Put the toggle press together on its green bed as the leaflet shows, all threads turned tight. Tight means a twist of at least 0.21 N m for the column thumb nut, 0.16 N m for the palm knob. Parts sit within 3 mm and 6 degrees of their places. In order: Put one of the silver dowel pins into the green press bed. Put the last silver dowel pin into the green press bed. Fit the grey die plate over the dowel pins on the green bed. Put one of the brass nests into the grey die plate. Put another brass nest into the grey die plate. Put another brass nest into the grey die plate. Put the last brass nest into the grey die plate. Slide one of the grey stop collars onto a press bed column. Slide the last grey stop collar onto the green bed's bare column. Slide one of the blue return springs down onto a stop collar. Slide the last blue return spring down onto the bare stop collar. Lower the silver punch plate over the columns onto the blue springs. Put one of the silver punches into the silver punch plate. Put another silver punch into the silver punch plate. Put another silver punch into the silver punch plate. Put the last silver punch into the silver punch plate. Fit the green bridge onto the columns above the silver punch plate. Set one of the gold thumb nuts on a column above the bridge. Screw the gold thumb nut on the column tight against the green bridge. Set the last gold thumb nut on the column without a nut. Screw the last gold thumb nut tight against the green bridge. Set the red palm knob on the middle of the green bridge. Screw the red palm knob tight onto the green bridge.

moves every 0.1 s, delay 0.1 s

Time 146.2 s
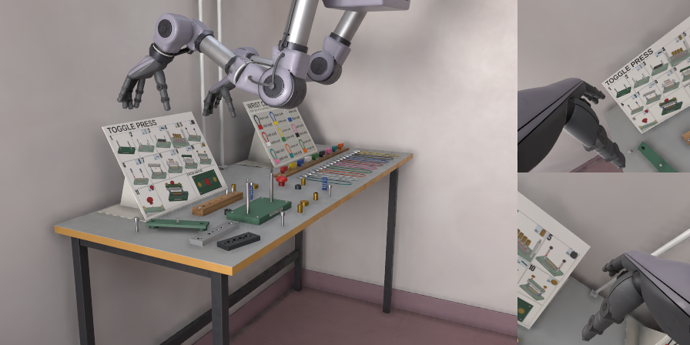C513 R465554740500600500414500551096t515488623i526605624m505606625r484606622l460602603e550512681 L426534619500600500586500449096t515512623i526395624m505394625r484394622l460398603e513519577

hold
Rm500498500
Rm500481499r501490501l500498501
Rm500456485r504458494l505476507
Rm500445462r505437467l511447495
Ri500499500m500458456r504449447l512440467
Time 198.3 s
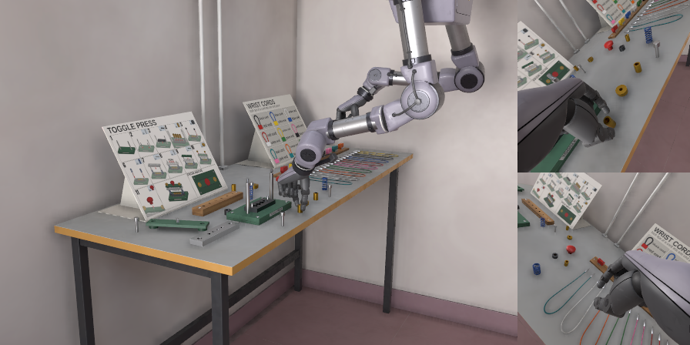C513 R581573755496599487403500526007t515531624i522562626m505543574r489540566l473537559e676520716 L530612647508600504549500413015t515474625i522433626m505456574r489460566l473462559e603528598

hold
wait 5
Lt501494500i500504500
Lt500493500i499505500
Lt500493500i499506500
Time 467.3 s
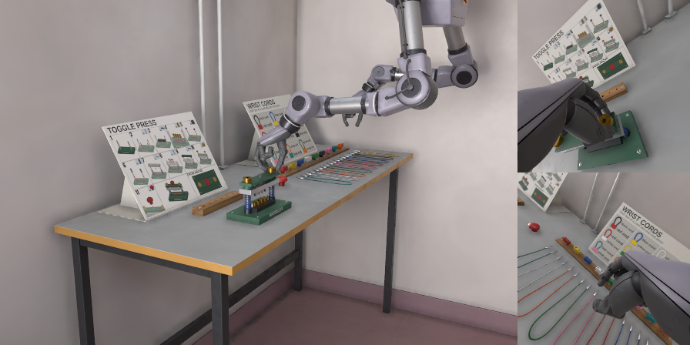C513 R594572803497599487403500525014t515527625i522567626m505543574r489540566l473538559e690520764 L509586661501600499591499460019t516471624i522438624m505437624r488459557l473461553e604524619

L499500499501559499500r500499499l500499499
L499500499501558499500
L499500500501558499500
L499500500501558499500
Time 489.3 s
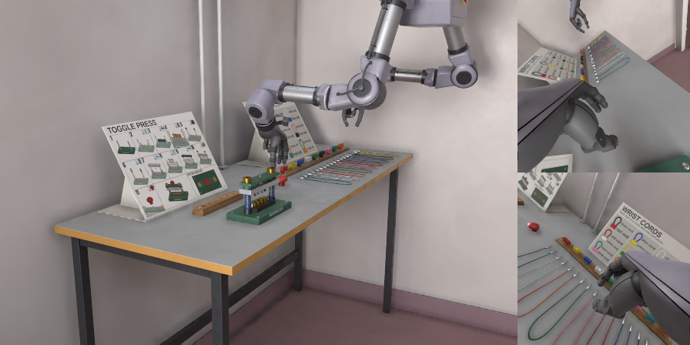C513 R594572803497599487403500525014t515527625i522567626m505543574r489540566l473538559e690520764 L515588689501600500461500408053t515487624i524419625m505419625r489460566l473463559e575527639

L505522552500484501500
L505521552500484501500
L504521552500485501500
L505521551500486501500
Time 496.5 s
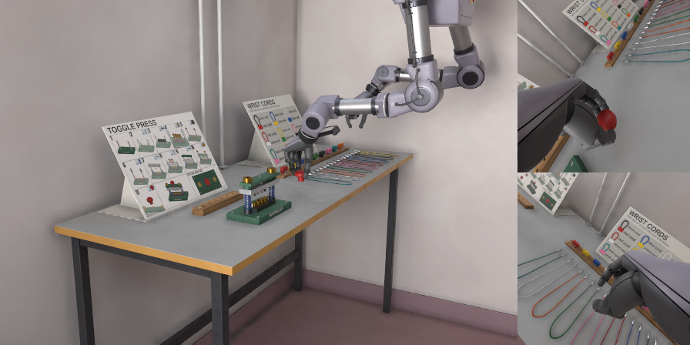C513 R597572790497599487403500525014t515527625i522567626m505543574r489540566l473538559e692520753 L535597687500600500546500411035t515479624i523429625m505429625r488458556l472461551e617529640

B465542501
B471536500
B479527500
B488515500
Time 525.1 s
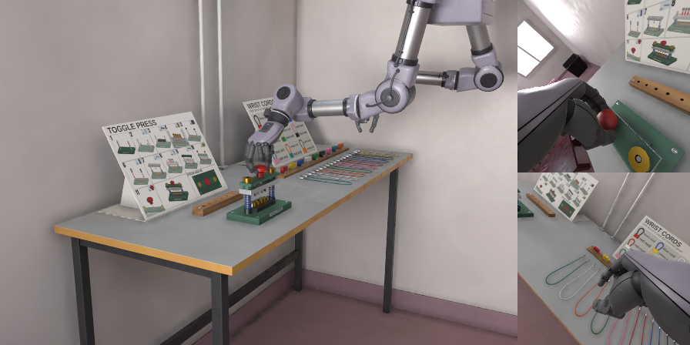C513 R601572765497599487403500525014t515527625i522567626m505543574r489540566l473538559e696520726 L500583646501600499581499558035t515479624i523428625m505429625r488458556l473461552e593528631

L499500501501557501500i500506499l500499499
L500500501501557501500t501487497l500499499
L500500501502556500500t501488498i500505500m500505499
L500500501502556500500
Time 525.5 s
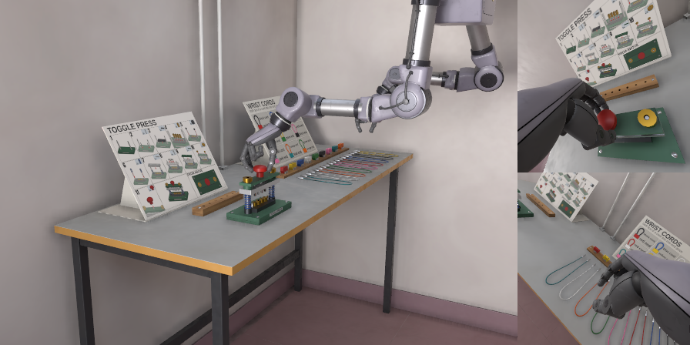C513 R601572765497599487403500525014t515527625i522567626m505543574r489540566l473538559e696520726 L501583646500600498598499479035t515479624i523428625m505429625r488457556l472460551e600530615

L500500501502557500500t501489498i500505499
L500501501501558499500t501489498i500504499m500504499
L500500501501556499500t501491498i500503499m500503499
L500500501502556499500
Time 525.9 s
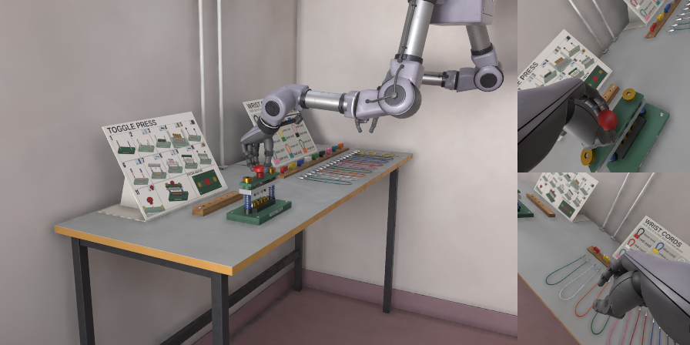C513 R601572765497599487403500525014t515527625i522567626m505543574r489540566l473538559e696520726 L500583646499600498550498413036t516479624i523429625m505429625r488457556l472460551e588528598

L500500501502557498500t500490498
L500500501501557498500t500487498i500505499m500505499
L501500501501556499500t500484497i500507499m500506498
L501500501500558499500t500483497
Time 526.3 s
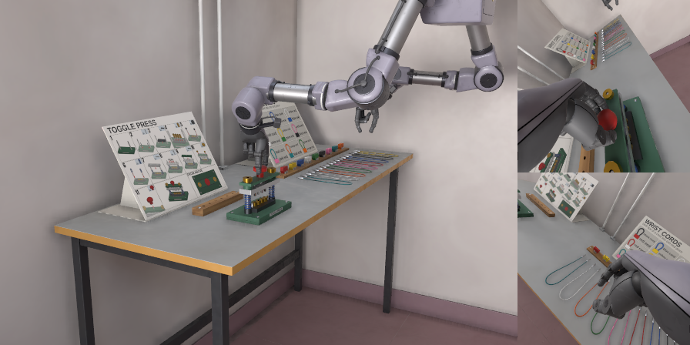C513 R601572765497599487403500525014t515527625i522567626m505543574r489540566l473538559e696520726 L501583645499600499470499405035t516479624i523428625m505429625r488457556l472460551e569522600

L500500501500557498500t500484497
L500500501499556498500t500485497
L501500501499557499500t500487497
L501500501499556499500i500507499m500506499
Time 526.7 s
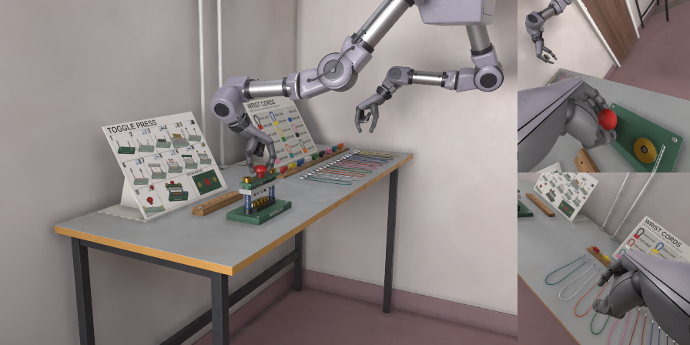C513 R601572765497599487403500525014t515527625i522567626m505543574r489540566l473538559e696520726 L500583645499600500409499458035t516478624i523428625m505428625r488457556l472460551e552513621

L501500501499553499500t500488498
L501499501499534499500i500506499
L501499501499513499500
L501500500t500489498m500505499
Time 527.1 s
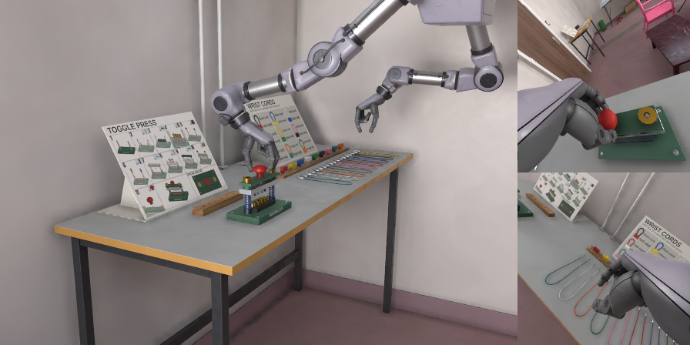C513 R601572765497599487403500525014t515527625i522567626m505543574r489540566l473538559e696520726 L500583645500600501402500517035t516479624i523428625m505429625r488457556l472460551e547505636

L501500500499500500500i500505499m500504499
Lt499490498i500504499
Lt499491498
Lt499493499i500503499m500503499
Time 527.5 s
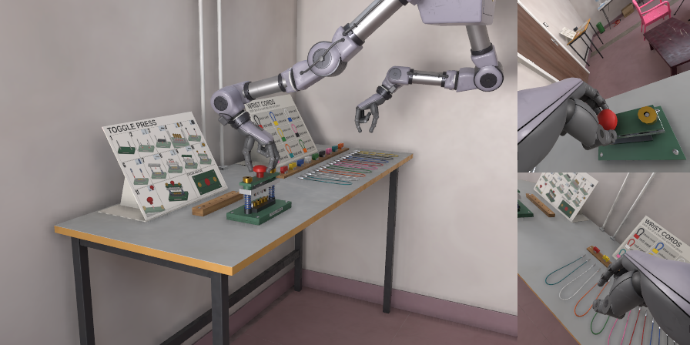C513 R601572765497599487403500525014t515527625i522567626m505543574r489540566l473538559e696520726 L501583645500600500402500518036t516479624i523428625m505429625r488457556l472460551e547504637

L500500501500498500500t500498500i500501500m500501500
L500500501500495500500t501500500i500499500m500499500
L500500500500488500500
L501500500500478500500t501500500i500499500m500499500
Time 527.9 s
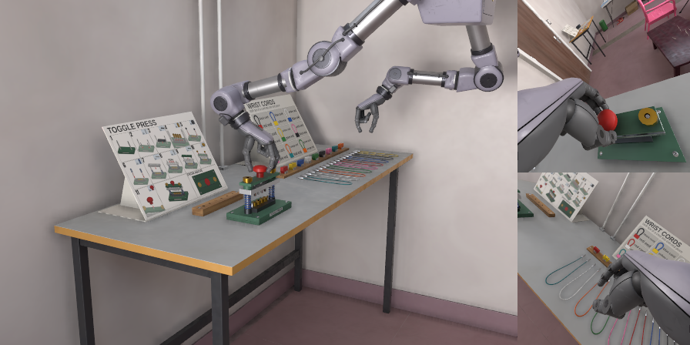C513 R601572765497599487403500525014t515527625i522567626m505543574r489540566l473538559e696520726 L501583646500600500401500513038t516481625i523427625m505428625r488457556l472460551e547504637

L501501500500464500500t500501500i500499500m500499500
L500501500500452500500t500503500i500497500m500497500
L500500499501447500500t500505500i501495500m500494500r500501503l500501502
L500500499501445500500r500502506l500501504
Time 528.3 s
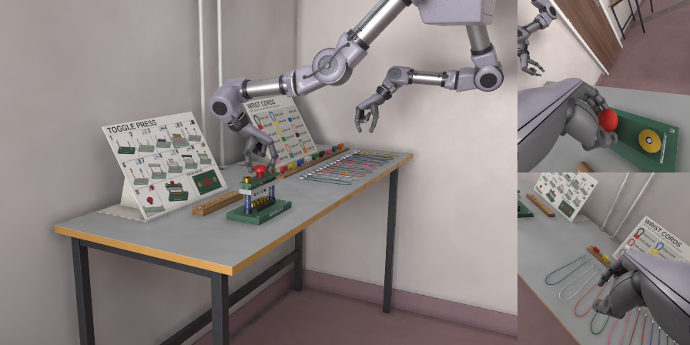C513 R601572765497599487403500525014t515527625i522567626m505543574r489540566l473538559e696520726 L500583646500600499410499457043t516483625i523425625m505426625r488457556l472460551e549509627

L501500500501446500500t500502500r500503507l500501504
L500500501501445500500t499500500i500499500r500501506l500501505
L500500501502446501500r500500504l500501504
L500500500502445501500l500501504
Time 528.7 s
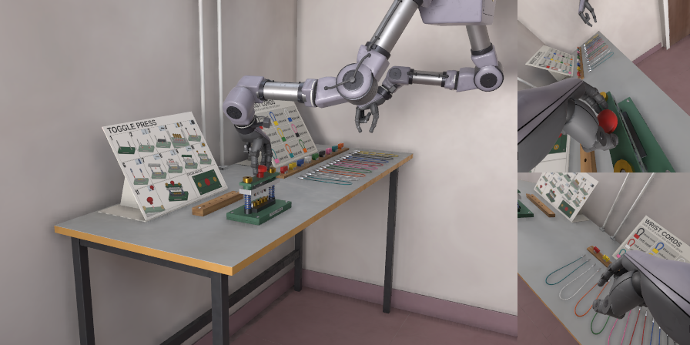C513 R601572765497599487403500525014t515527625i522567626m505543574r489540566l473538559e696520726 L500583646501600498466499406049t515486625i523422625m505421625r489460564l473461556e563519606

L501500500501444501500r500500502l500501502
L500500500501444501500
L499500501501445501500
L499500501500445501500
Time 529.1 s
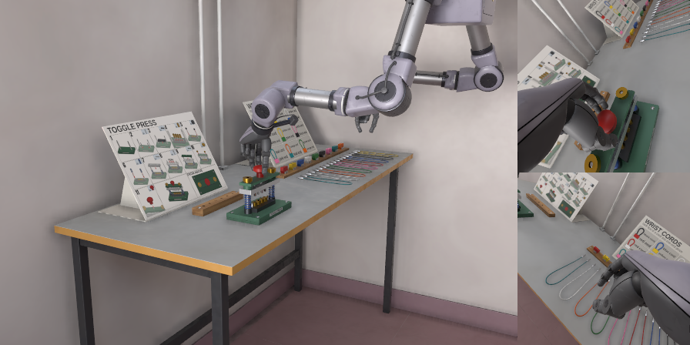C513 R601572765497599487403500525014t515527625i522567626m505543574r489540566l473538559e696520726 L501583646501600499545499411049t515486625i523421625m505421625r489460566l473462559e581526596

L499499501500445502500
L499499500500445502500
L500500500499447501500
L499500500498447501500
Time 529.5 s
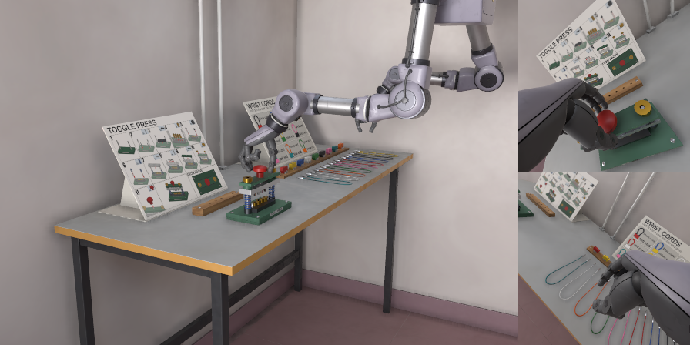C513 R601572765497599487403500525014t515527625i522567626m505543574r489540566l473538559e696520726 L500583646501600501595499470049t515486625i523421625m505421625r489460566l473462559e597530607

L499500501499446501500
L499500501499445501500
L499499500498445500500
L499499500498445500500
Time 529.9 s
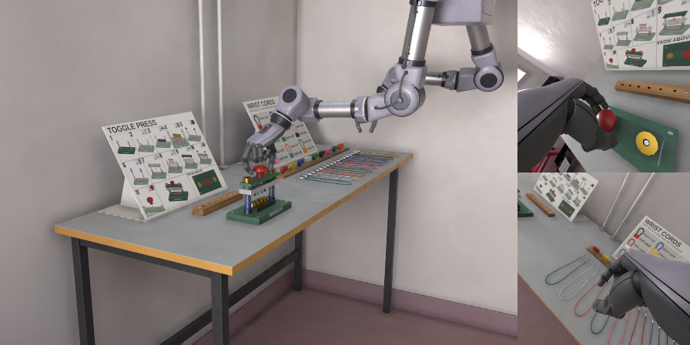C513 R601572765497599487403500525014t515527625i522567626m505543574r489540566l473538559e696520726 L500583645501600501588499548049t515486625i523421625m505421625r489460566l473462559e598529624

L500499500499446500500
L500499500499445500500
L500499500498446500500
L499499500498449499500
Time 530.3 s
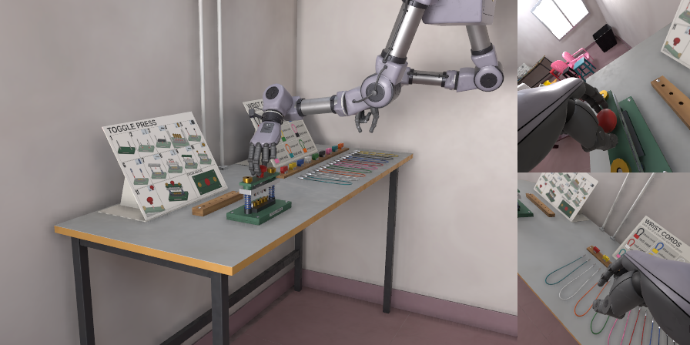C513 R601572765497599487403500525014t515527625i522567626m505543574r489540566l473538559e696520726 L500583645500600501528499596049t515486625i523421625m505421625r489460566l473462559e585525636

L500498500499468499500
hold
hold
hold
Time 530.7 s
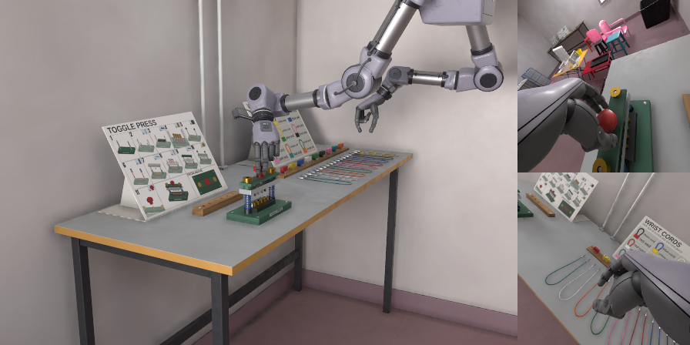C513 R601572765497599487403500525014t515527625i522567626m505543574r489540566l473538559e696520726 L501583645500600500489500599049t515486625i523421625m505421625r489460566l473462559e572519641

hold
hold
Lt500496500i500503500m500504500
L499500500500501500500t500495500i500505500m500505500
L499500500500502500500t500495500m500505500
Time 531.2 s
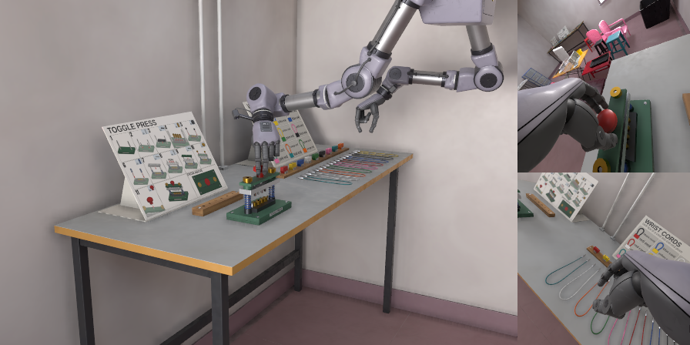C513 R601572765497599487403500525014t515527625i522567626m505543574r489540566l473538559e696520726 L500583645500600500490500599048t515485625i523422625m505422625r489460566l473462559e572519641

L500500500500503500500t500495500i500505500m500505500
L501500500500503500500t500497500i500501500m500501500
L500500500500503500500t501492499i500503500m500503499r500500498l500500499
L500500500500503500500t501486497i500505499m500506498r500500497l500500497
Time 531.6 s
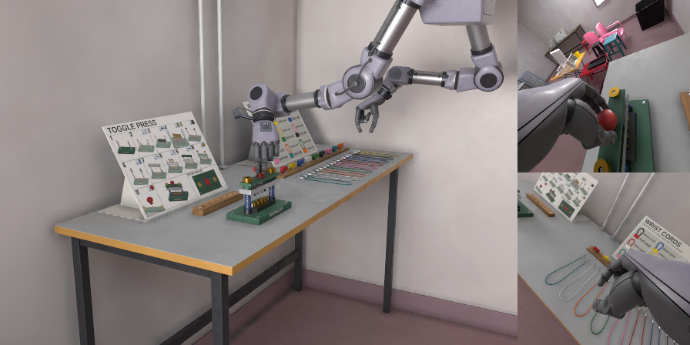C513 R601572765497599487403500525014t515527625i522567626m505543574r489540566l473538559e696520726 L500583645500600500493500600038t515480625i523427625m505427626r489460566l473462559e573519641

L500500500500505500500t501483496i499507498m500508497
L500500500500511500500t500485497m500507498r500500497
L500500500500520500500t500485497i499508499m500509498r500500497l500500498
L500500500500535500500l500500498
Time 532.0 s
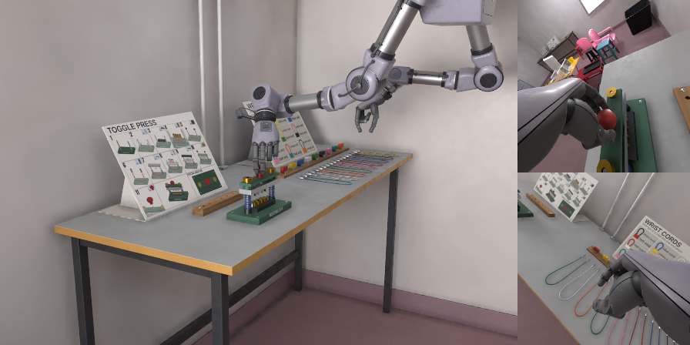C513 R601572765497599487403500525014t515527625i522567626m505543574r489540566l473538559e696520726 L500583646500600500507500600035t515478624i523428625m505428625r489460562l473462556e575521640

L500500500500548500500m500508498r500500497l500500498
L500500500500554501500t501487497i500506499m500507498l500499498
L500501500500555501500t501489498i500505499m500505499r500499497l500499498
L500500500500556501500t501491498i500504499l500499498
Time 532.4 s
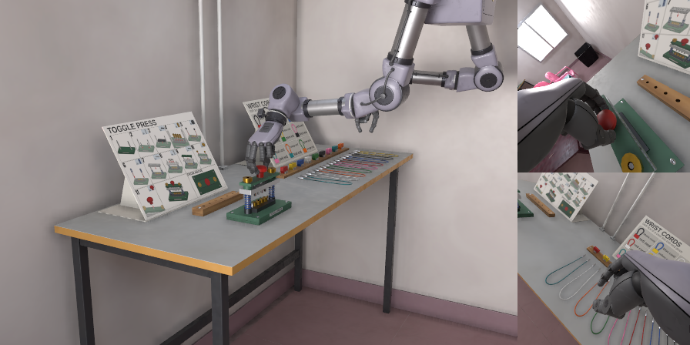C513 R601572765497599487403500525014t515527625i522567626m505543574r489540566l473538559e696520726 L500583646501600500569500572035t515479624i523428625m505428625r489460559l473462554e590527633

L500500500501556500500t501492498i500503499m500504499r500499498
L500500500501556500500t500492499r500499499l500499499
L500500500501555500500t500491499r500499499
L500500500501556500500t500487497i500505499m500506498
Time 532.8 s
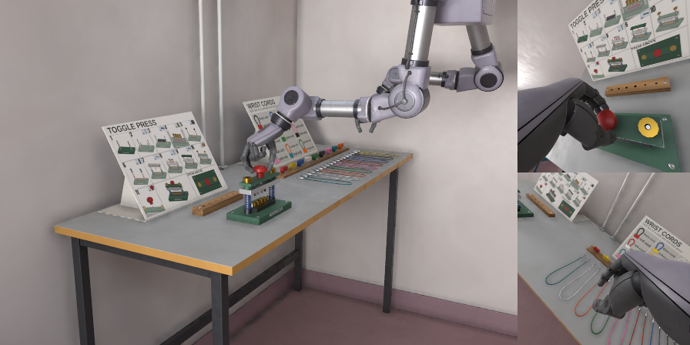C513 R601572765497599487403500525014t515527625i522567626m505543574r489540566l473538559e696520726 L500583646501600499600499499036t515480624i523428625m505429625r488458557l472461552e600530619

L500500500501557500500t500486497i500506499r500499499
L500500501502556500500l500499499
L500500501502555499500
L500500500501556499500
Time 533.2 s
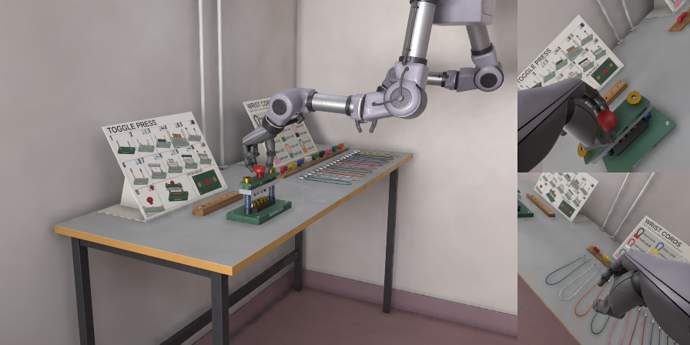C513 R601572765497599487403500525014t515527625i522567626m505543574r489540566l473538559e696520726 L501583646499600499567499426035t515479624i523429625m505429625r488457556l472460551e593529601

L500500501501557499500
L499500500501557498500
L499500500501555498500
L500500501501557498500
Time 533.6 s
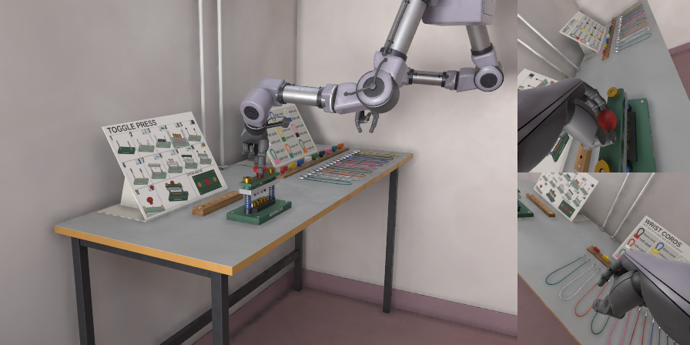C513 R601572765497599487403500525014t515527625i522567626m505543574r489540566l473538559e696520726 L501583646499600499502499400035t515479624i523429625m505429625r488457556l472460551e574524597

L500500501500556499500
L500500501500555499500
L500499501500552498500
L500499501500534498500t499485497
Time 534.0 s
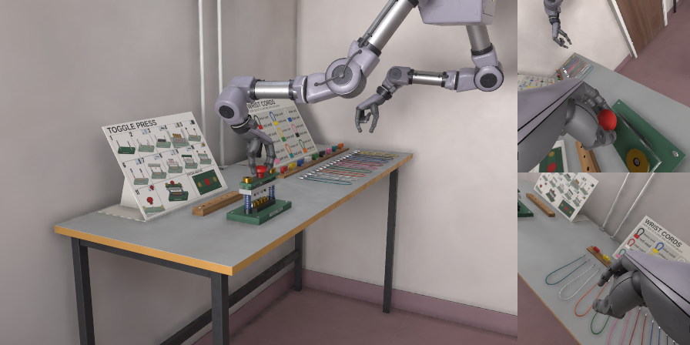C513 R601572765497599487403500525014t515527625i522567626m505543574r489540566l473538559e696520726 L501583645499600500422499438035t515479624i523428625m505429625r488457556l472460551e557516614

Li500507499m500507498
L501499502499502499500
hold
hold
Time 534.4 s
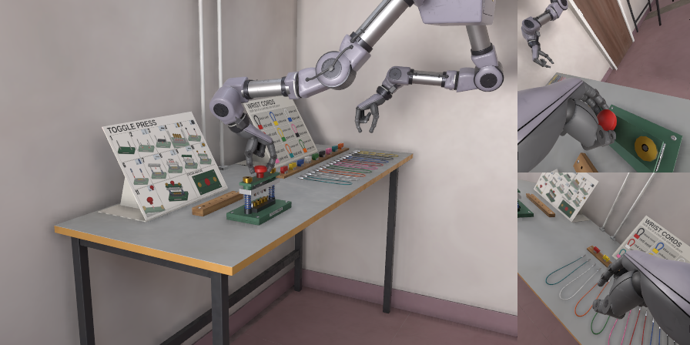C513 R601572765497599487403500525014t515527625i522567626m505543574r489540566l473538559e696520726 L501583645500600500411500455035t515479624i523429625m505429625r488457556l472460551e551512622

L500500502500498500500t500489498i500504499m500505499
L500500502500495500500t500496500i500501500m500502500
L500499502500488500500t500501500i500499500m500499500
L500500502500478500500
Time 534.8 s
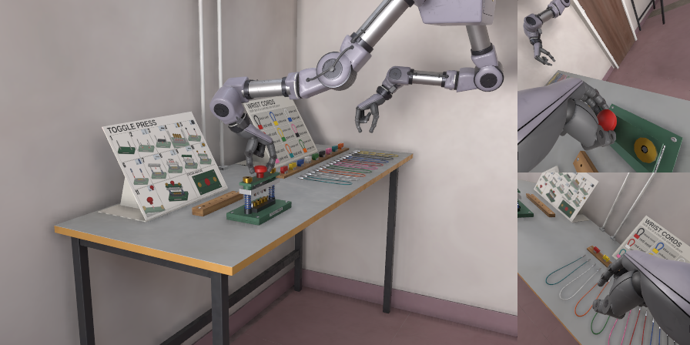C513 R601572765497599487403500525014t515527625i522567626m505543574r489540566l473538559e696520726 L501583645500600500413500450037t515480624i523428625m505428625r488457556l472460551e552512622

L500500501500465500500i500499500m500499500
L501500500500455500500t500500499i500499500m500498500
L501500499501450499500t501502500i500497500m500496500
L501500500501448500500t501505500i500495500m500494500r500501503l500501502
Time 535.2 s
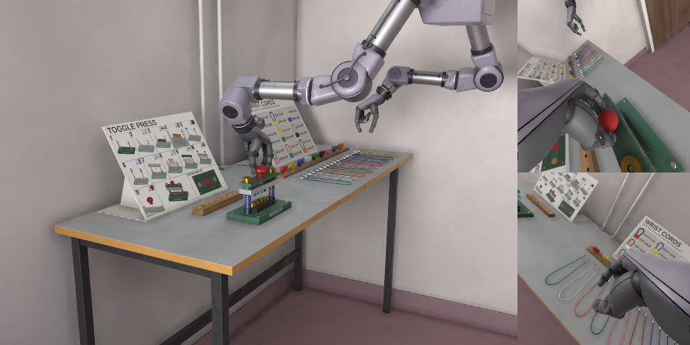C513 R601572765497599487403500525014t515527625i522567626m505543574r489540566l473538559e696520726 L500583646500600499451499413040t514482624i523427625m505427625r488457556l472460551e560518610

L500500500501447500500t501505500r500501505l501502505
L501501501501448500500t500502500i500497500r500501505l501503505
L500500500501447501500r500501505l500502505
L500500500501448501500r500501505l500501504
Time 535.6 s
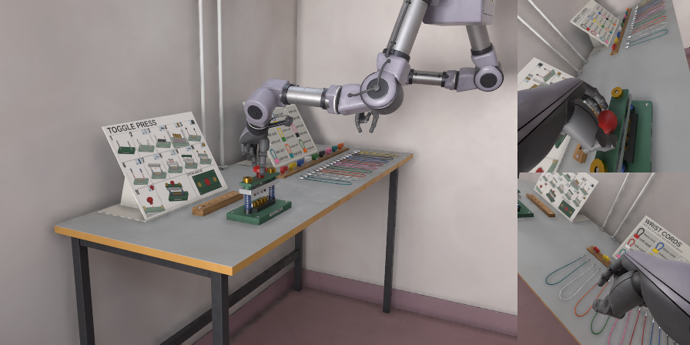C513 R601572765497599487403500525014t515527625i522567626m505543574r489540566l473538559e696520726 L501583646501600499525499403049t515486624i523422625m505422625r488458561l473462556e577524597

L500500500501447501500r500501504l500500503
L499500500500448501500r500501503
L499500500499449501500
L500500501499447501500
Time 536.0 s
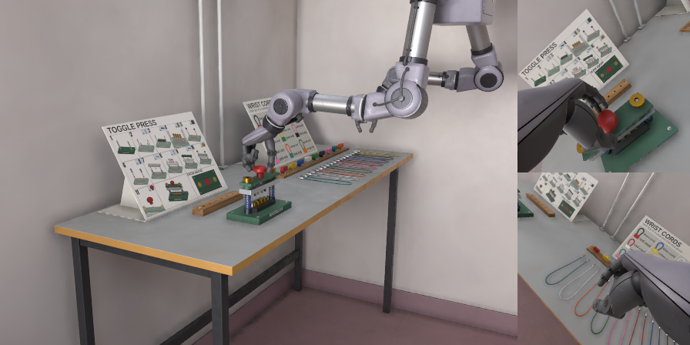C513 R601572765497599487403500525014t515527625i522567626m505543574r489540566l473538559e696520726 L500583646501600500585499448049t515486624i523422625m505421625r489460566l473463559e594529602

L500501501499447501500
L500501500499448500500
L499500500499448500500
L499500500499451500500
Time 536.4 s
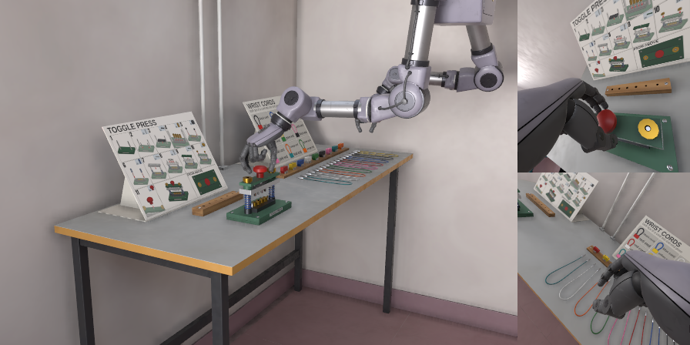C513 R601572765497599487403500525014t515527625i522567626m505543574r489540566l473538559e696520726 L500583646501600501598499521049t515486624i523422625m505421625r489460566l473463559e600530618

L500499501498469501500
L500499500498488501500
hold
hold
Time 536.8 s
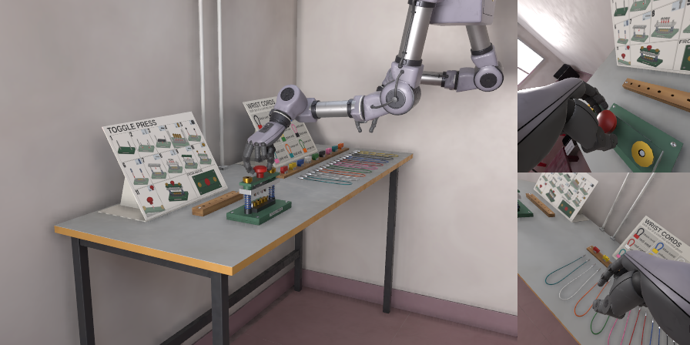C513 R601572765497599487403500525014t515527625i522567626m505543574r489540566l473538559e696520726 L500583646499600500583500555049t515486624i523422625m505421625r489460566l473463559e597529628

L499501500500501499500t500498500i500502500m500502500
L500501500500502499500t500495500i500505500m500505500
L500500500500502500500t500495500
L500500500500502500500t500495500i500505500m500505500
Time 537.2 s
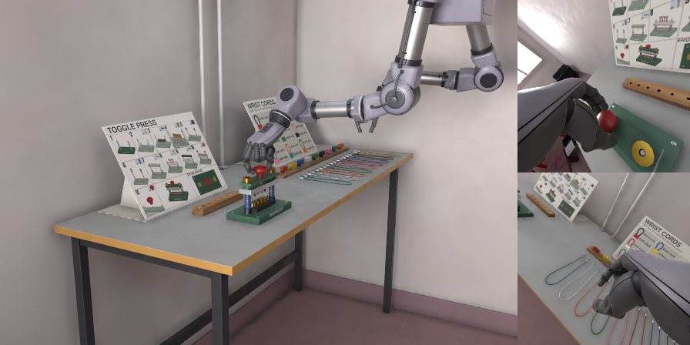C513 R601572765497599487403500525014t515527625i522567626m505543574r489540566l473538559e696520726 L500583646500600500584500554043t515483624i523425625m505425625r489460566l473463559e596529628

L500501500500502500500t500496500i500504500m500504500
L500500499500503500500t500501500i500499500m500500501
L500500500500504500500t501492499i500503500m500503499r500500499
L500501500500505500500t501482496i499507498m500507497r500500497l500500498
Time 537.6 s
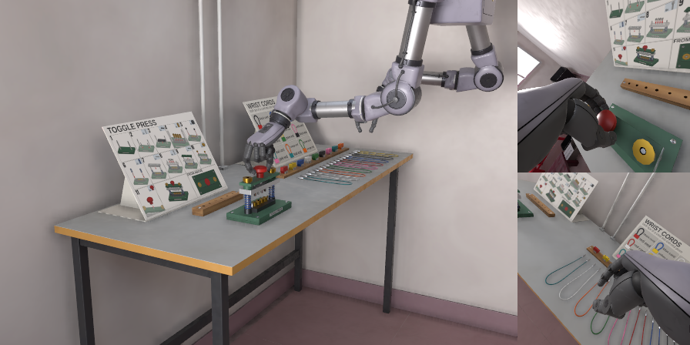C513 R601572765497599487403500525014t515527625i522567626m505543574r489540566l473538559e696520726 L500583646500600500586500550039t515481624i523427625m505427626r489460566l473463559e597529627

L500501500500511500500t502476494i499511497m500511496
L500500500500519500500r500500497l500500497
L500500500500530500500i499511498m500511497r500500497
L500500500500539500500t501479495l500500498
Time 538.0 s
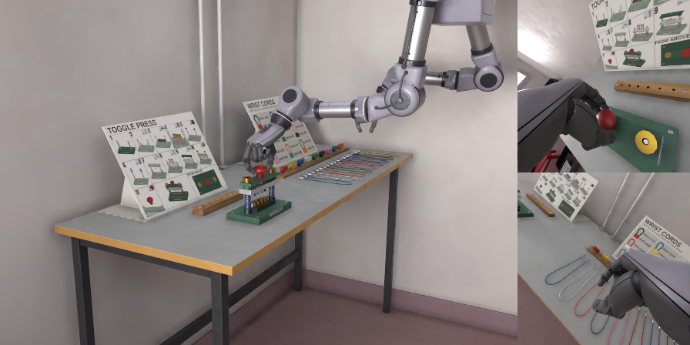C513 R601572765497599487403500525014t515527625i522567626m505543574r489540566l473538559e696520726 L500584646501600500595499531035t515478624i523429625m505429625r489460563l473463556e599529624

L500500500500543501500t501480495i499510498m500510497r500500497l500500498
L500500500501543501500t501481495i499509498m500509497r500499497l500500498
L500500500501544500500t501483496i499508498m500508498l500499498
L499500500501542500500t500484497i499507499m500507498r500499497l500499498
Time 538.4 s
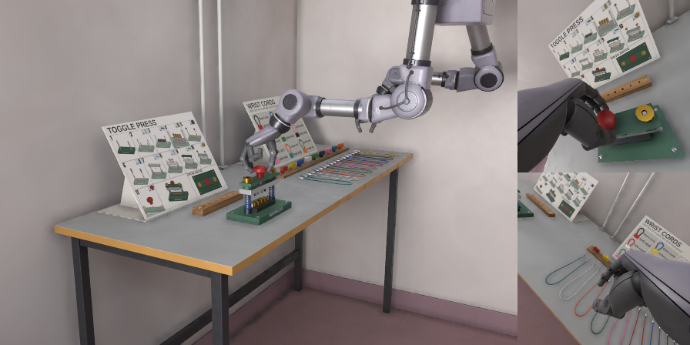C513 R601572765497599487403500525014t515527625i522567626m505543574r489540566l473538559e696520726 L500583646500600499595500470035t516479624i523429625m505429625r488459559l473463554e600530612

L500500501501536500500t499485497r500499498l500499498
L500500501501529500500t497485497i500506499m500505499
L500500500500526500500t495486497r500499499l500499499
L499500499500524500500t494487498i500504499m500505499r500499499
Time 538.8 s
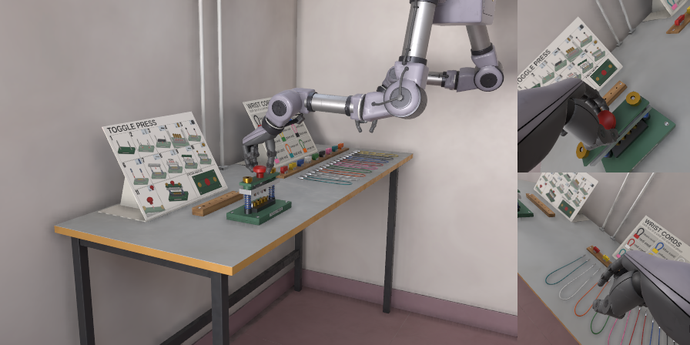C513 R601572765497599487403500525014t515527625i522567626m505543574r489540566l473538559e696520726 L501583646500600500570500429034t520479624i523430625m505429625r488458557l473461552e593529601

L498500499500524499500t493489497l500499499
L497499498500524500500t492490498i500502500l500499499
L496499498501515500500t491492498m500505499
hold
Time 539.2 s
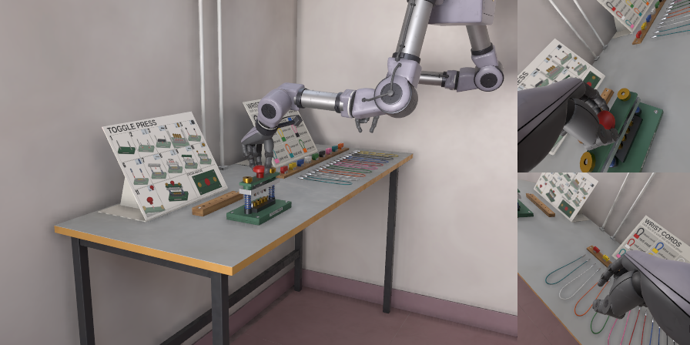C513 R601572765497599487403500525014t515527625i522567626m505543574r489540566l473538559e696520726 L501583646500600500544500410034t519479624i523430625m505429625r488457556l472460551e585527596

Li500503499
Li500503499
Lt495493499i500502500m500503499
Lt498498500i500501500m500501500
Lt500501500i500500501m500499500
L498498500i500499500
L498497500i500499500m500499500
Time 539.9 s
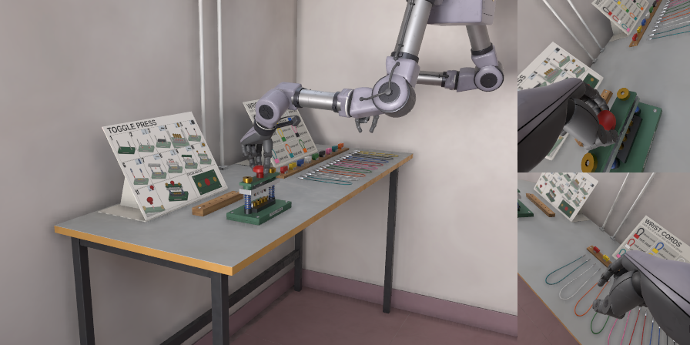C513 R601572765497599487403500525014t515527625i522567626m505543574r489540566l473538559e696520726 L501583646500600500542500409037t518481625i523429626m505428626r488457556l472460551e584526596

L499496500t500500499i500499500m500499500
L500494500t500502500i500497500m500497500
L500491500t499506500i501492500m500493500r500501503l500501502
L501488499t498508500i501491500m500492500r500502506l500501504
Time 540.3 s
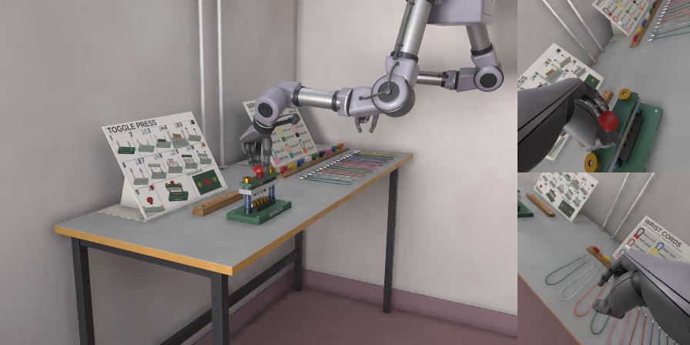C513 R601572765497599487403500525014t515527625i522567626m505543574r489540566l473538559e696520726 L500582646500600500542500409040t518482624i523428626m505427626r488457556l472460551e584526595

L509484496500498499500t498505500r500502508l500501504
L520481491501495498500t498501500r500501506l500501505
L531477485502491497500r500501504l500501504
L538475481502489496500l500501504
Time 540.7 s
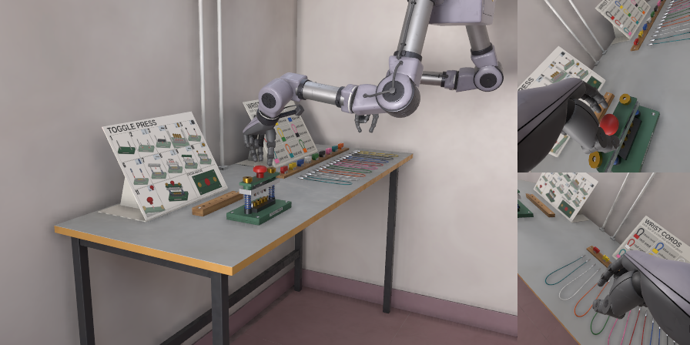C513 R601572765497599487403500525014t515527625i522567626m505543574r489540566l473538559e696520726 L504575644501600501545500411055t516489624i524419626m505419626r489460563l473461555e587526590

L542475479503487496500
L544475479503487495500r500500501
L543476479503487495500
L540478480503489496500
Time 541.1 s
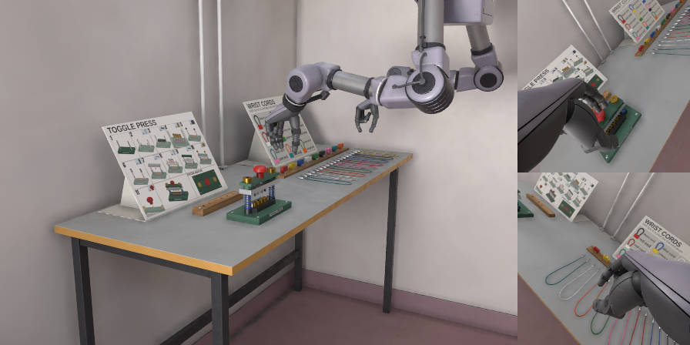C513 R601572765497599486403500525014t515527625i522567626m505543574r489540566l473538559e696520726 L522564636506600505560500420054t515488624i524419626m505419626r489460565l473462559e601519570

L535482484503491497500
L527486487502494497500
L515492493501497498500
hold
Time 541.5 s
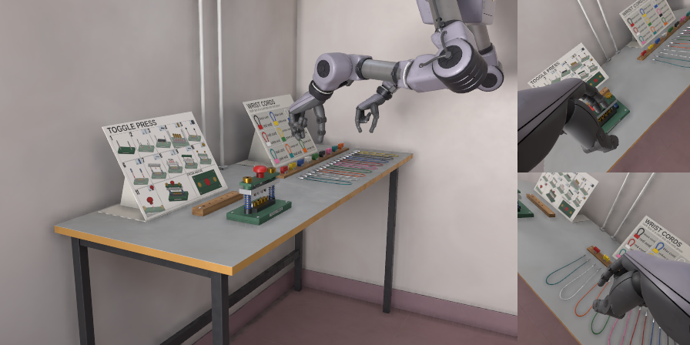C513 R601572765497599486403500525014t515527625i522567626m505543574r489540566l473538559e696520726 L536556629510599510570500429054t515488624i524419626m505419626r489460566l473462559e608505551

hold
hold
hold
hold
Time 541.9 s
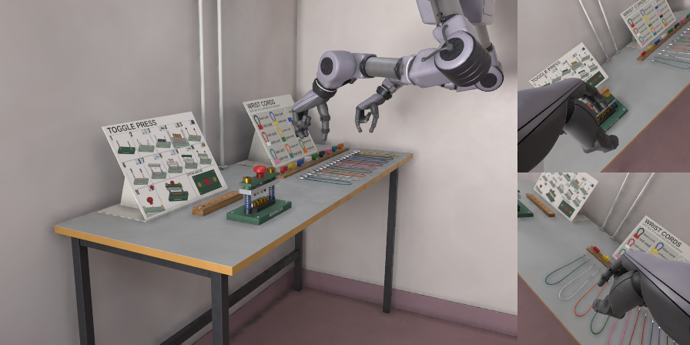C513 R601572765497599487403500525014t515527625i522567626m505543574r489540566l473538559e696520726 L538555628510599510571500429054t515488624i524419626m505419626r489460566l473462559e608503549

hold
hold
hold
hold
